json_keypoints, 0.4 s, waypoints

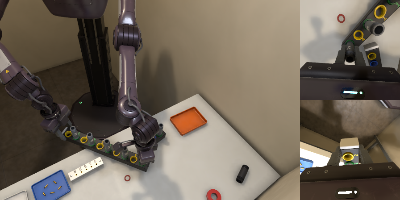R 550 -1 31, 8 23 -97, -94 34 0, 45. L 675 322 79, 0 0 -100, -96 -26 0, 20. Camera 1006 301 820, -64 5 -77, -1 100 7
{"right": {"points": [540.6, -28.2, 147.1, 580.8, -11.7, 30.6, 519.9, 10.5, 30.8]}, "left": {"points": [675.9, 321.6, 199.5, 656.0, 316.4, 79.5, 694.9, 327.1, 79.4]}}

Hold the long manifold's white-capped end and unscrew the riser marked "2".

{"right": {"points": [540.6, -28.2, 147.3, 575.8, -10.3, 30.7, 524.2, 8.4, 30.9]}, "left": {"points": [675.9, 322.5, 199.3, 651.9, 307.6, 79.5, 698.6, 337.2, 79.2]}}
